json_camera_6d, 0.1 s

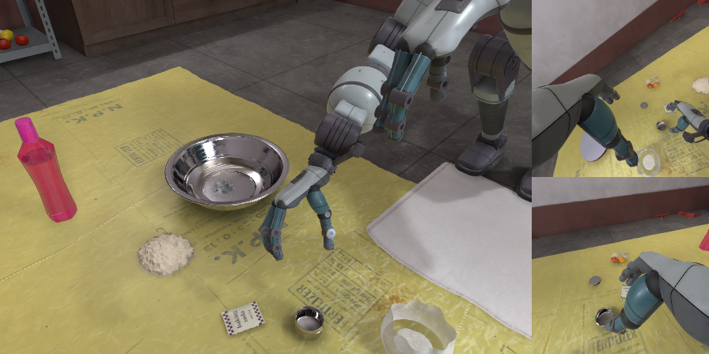R 77 145 812, 13 99 3, -97 14 -18, 90, tips 21 3 153, 29 113 155, 6 113 154. L 214 -101 558, 1 79 61, 73 -42 54, 119, tips 21 14 152, 30 -130 154, 6 -130 154. Camera 802, 0 -79 -61
{"right": {"position": [0.077, 0.145, 0.812], "rotation": [0.181, 0.010, -0.983, -0.975, 0.135, -0.178], "gripper": 0.090, "thumb": [0.021, 0.003, 0.153], "index": [0.029, 0.113, 0.155], "middle": [0.006, 0.113, 0.154]}, "left": {"position": [0.214, -0.101, 0.558], "rotation": [-0.686, -0.440, 0.579, 0.727, -0.421, 0.542], "gripper": 0.119, "thumb": [0.021, 0.014, 0.152], "index": [0.030, -0.130, 0.154], "middle": [0.006, -0.130, 0.154]}}

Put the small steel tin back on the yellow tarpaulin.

{"done": true}
